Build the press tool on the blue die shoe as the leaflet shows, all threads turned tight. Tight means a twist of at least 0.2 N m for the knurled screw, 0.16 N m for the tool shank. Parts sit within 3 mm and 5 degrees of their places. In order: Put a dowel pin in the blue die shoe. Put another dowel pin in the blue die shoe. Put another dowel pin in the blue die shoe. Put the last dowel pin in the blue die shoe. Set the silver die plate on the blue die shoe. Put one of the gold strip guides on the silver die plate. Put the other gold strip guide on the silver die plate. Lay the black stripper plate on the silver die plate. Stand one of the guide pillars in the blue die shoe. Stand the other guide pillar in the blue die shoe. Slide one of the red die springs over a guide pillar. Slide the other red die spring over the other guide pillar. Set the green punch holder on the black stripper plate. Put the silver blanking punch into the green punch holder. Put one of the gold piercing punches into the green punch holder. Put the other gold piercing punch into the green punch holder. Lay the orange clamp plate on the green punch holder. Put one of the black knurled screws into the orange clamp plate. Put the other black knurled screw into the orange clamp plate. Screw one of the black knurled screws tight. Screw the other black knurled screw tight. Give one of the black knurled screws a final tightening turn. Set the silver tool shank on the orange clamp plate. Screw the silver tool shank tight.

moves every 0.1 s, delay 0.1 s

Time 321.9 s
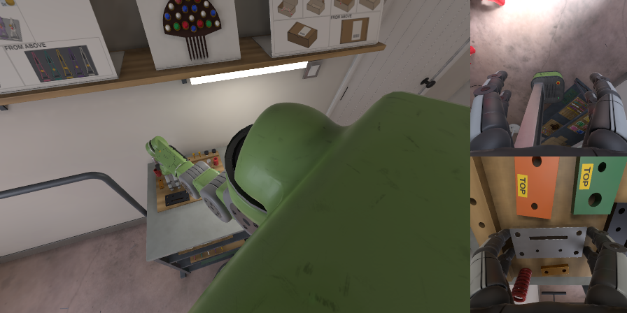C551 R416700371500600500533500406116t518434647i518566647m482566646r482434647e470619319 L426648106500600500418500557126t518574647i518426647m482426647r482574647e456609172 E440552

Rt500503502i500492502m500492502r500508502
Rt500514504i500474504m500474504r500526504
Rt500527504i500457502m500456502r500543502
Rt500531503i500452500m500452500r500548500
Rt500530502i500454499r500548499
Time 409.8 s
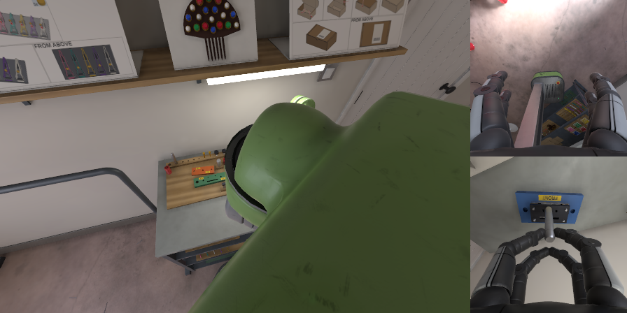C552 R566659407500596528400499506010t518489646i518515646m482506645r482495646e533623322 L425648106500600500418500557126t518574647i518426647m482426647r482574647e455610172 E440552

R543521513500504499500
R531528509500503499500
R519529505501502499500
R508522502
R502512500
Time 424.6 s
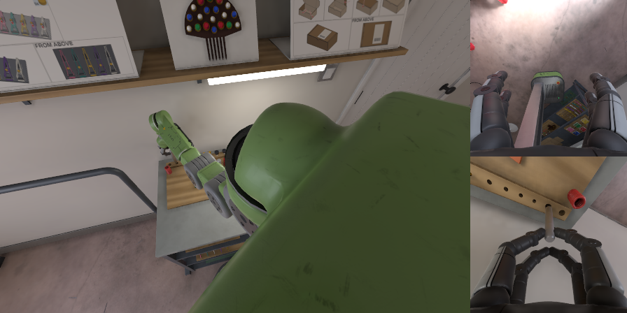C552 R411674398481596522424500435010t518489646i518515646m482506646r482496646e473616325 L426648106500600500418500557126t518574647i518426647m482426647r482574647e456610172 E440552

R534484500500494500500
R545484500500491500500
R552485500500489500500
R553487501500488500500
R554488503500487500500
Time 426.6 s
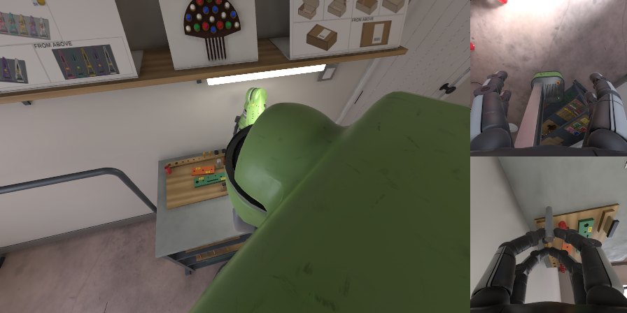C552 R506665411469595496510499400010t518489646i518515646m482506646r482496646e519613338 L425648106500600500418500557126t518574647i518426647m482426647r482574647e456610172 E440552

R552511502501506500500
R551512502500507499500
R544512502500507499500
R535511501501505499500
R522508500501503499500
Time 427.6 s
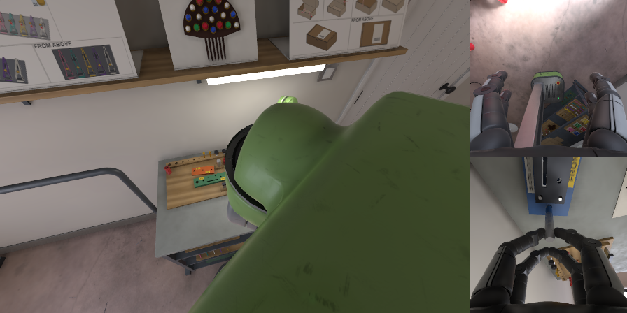C552 R539675414469595500497499400010t518489646i518515646m482506646r482496646e534609341 L425648106500600500418500557126t518574647i518426647m482426647r482574647e455610172 E440552

R500499499
hold
hold
hold
hold
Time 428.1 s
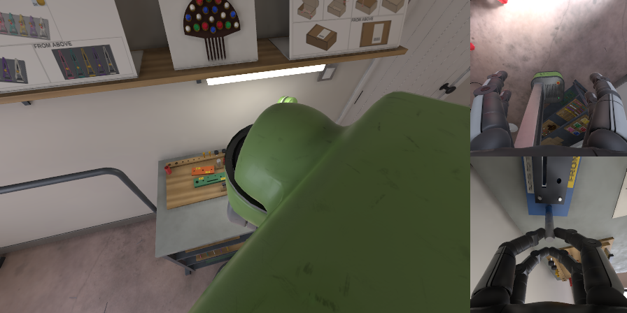C552 R539675414469595500497499400010t518489646i518515646m482506646r482496646e534609341 L425648106500600500418500557126t518574647i518426647m482426647r482574647e455610172 E440552

hold
hold
R499498498
hold
hold
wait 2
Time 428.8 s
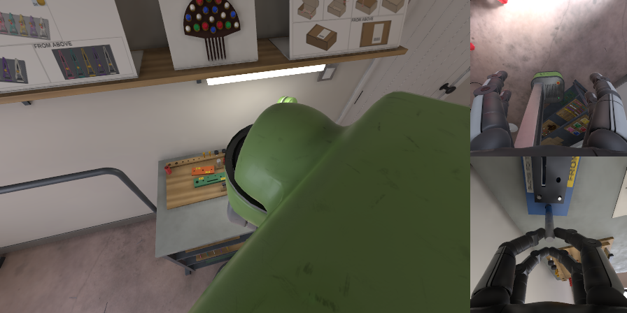C552 R538675414469595500497499400010t518489646i518515646m482506646r482496646e534609341 L425648106500600500418500557126t518574647i518426647m482426647r482574647e455610172 E440552

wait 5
R500500499501500499500
R500501499
R500501499
R500501499500500499500
R500501499
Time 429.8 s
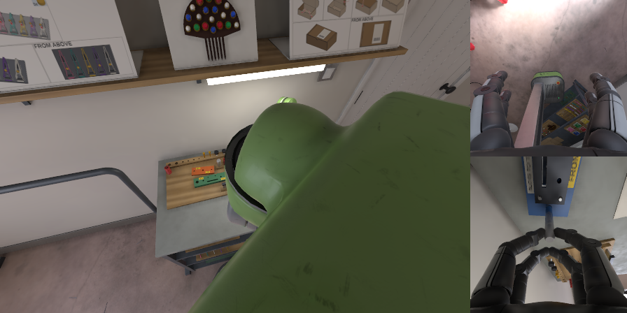C552 R539676414470595501497500400010t518489646i518515646m482506646r482496646e534610340 L425648106500600500418500557126t518574647i518426647m482426647r482574647e455610172 E440552

R500501499
R500501499
R500501499
hold
hold
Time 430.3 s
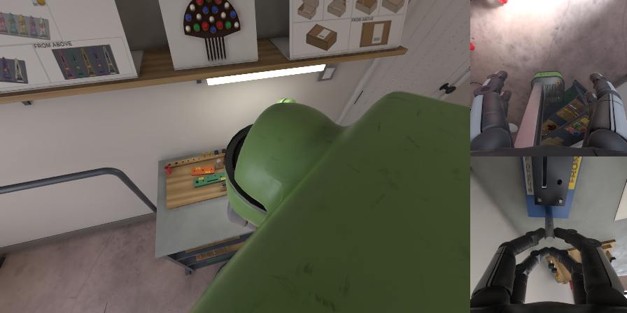C552 R539678414471596500497499400010t518489646i518515646m482506646r482496646e534610341 L425648106500600500418500557126t518574647i518426647m482426647r482574647e455610172 E440552

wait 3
R499502498
R499506498
R500508499
R500507499t500511495i500482492m500484491r500516491
R500504499t500504499i500494498m500494498r500506498
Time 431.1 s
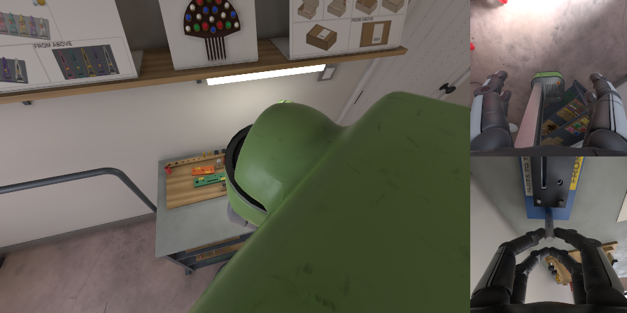C552 R539681414471596500497499400010t518489646i518515646m482506646r482496646e534610341 L425648106500600500418500557126t518574647i518426647m482426647r482574647e455610172 E440552

Rt500499500i500501500m500501500r500499500
Rt500499500m500501500r500499500
Rt500498500i500502500m500502500r500498500
Rt500498500i500502500m500502500
Rt500494500i500506500m500507500r500493500
Rt500493500i500508500m500511500r500487500
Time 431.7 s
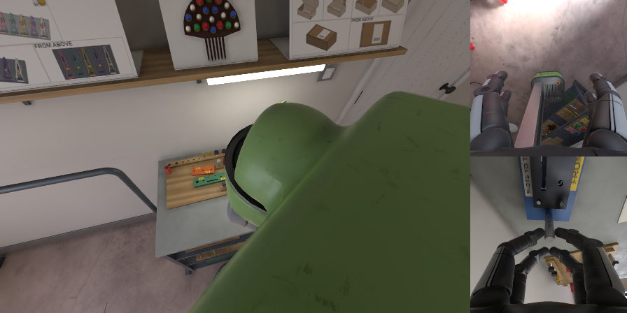C552 R538681414471596501497500400016t518486647i518518646m482509646r482493647e534610341 L425648106500600500418500557126t518574647i518426647m482426647r482574647e455610172 E440552

Rt500495500i500505500m500510500
Ri500501500m500507500
R500498498i500498500
R500492499i500497500
R500486499m500501500
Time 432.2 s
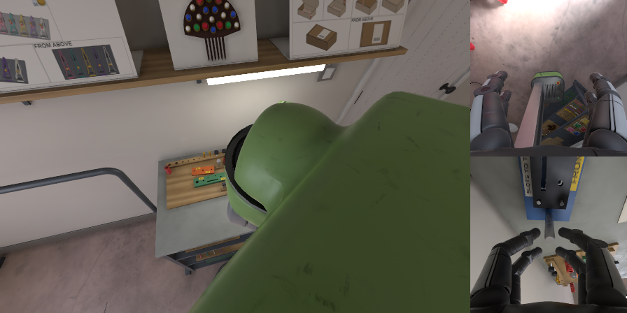C552 R538681414471596501497500400027t518480647i518523646m482519646r482480647e534610341 L425648106500600500418500557126t518574647i518426647m482426647r482574647e455610172 E440552

R500482499
R500483498
R500489499
hold
hold
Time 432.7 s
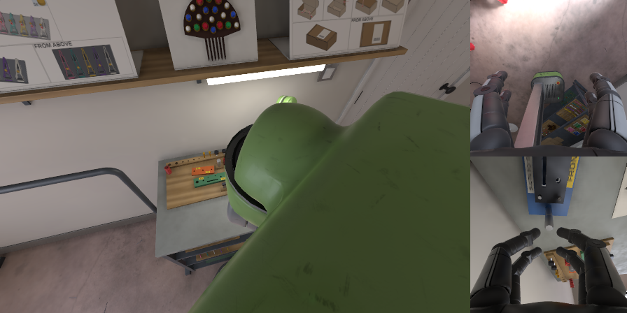C552 R539674414471596501497500400025t518480647i518521646m482520646r482480647e533610340 L425648106500600500418500557126t518574647i518426647m482426647r482574647e455610172 E440552

R500499499
R498498499t500497500i500502500m500503500r500497500
R491494498500498500500t500494500i500506500m500506500r500494500
R481490497500496500500t500494500r500494500
R467487495500493500500
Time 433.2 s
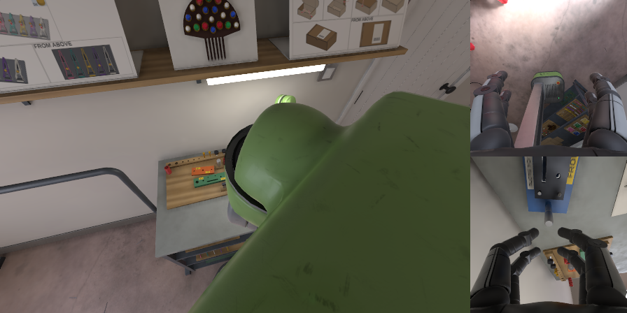C552 R536673414471596500499500400032t518476647i518524646m482524646r482477647e532610340 L425648106500600500418500557126t518574647i518426647m482426647r482574647e455610172 E440552

R455486493500491501500
R449486493500490500500
R447488493500491500500
R446491491500494501500
R447494490500498501500
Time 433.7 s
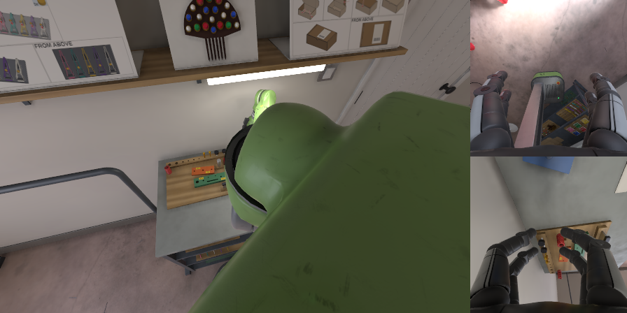C552 R511666411471596496514500401037t518474647i518527646m482526647r482474647e522613337 L425648106500600500418500557126t518574647i518426647m482426647r482574647e456610172 E440552

R447496488499503501500
R447498487499507501500
R447501487500511500500
R448503486500513500500
R448504485500516501500
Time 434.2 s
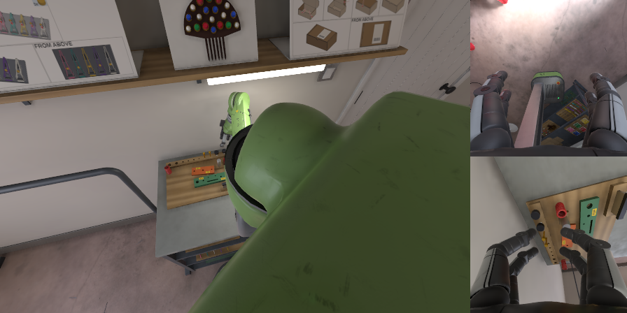C552 R482666404471596499503500400037t518474647i518527646m482526647r482474647e509619331 L425648106500600500418500557126t518574647i518426647m482426647r482574647e456610172 E440552

R449505485500518501500
R450506484500518501500
R450507484500518501500
R449508485500518501500
R448509485500518501500
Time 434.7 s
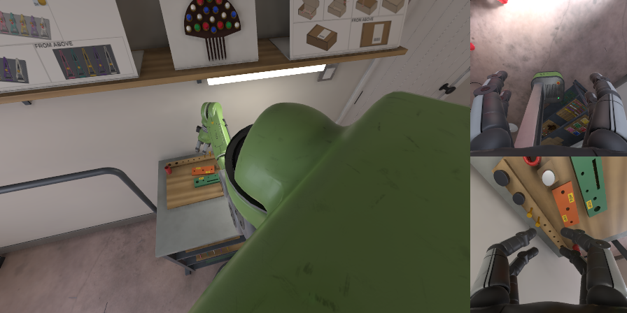C551 R455669397472596508471500404037t518474647i518527646m482526647r482474647e499626322 L425648106500600500418500557126t518574647i518426647m482426647r482574647e456610172 E440552

R448509485501517501500
R449510485501515501500
R450511486500514501500
R450512487500513500500
R450514487500512500500
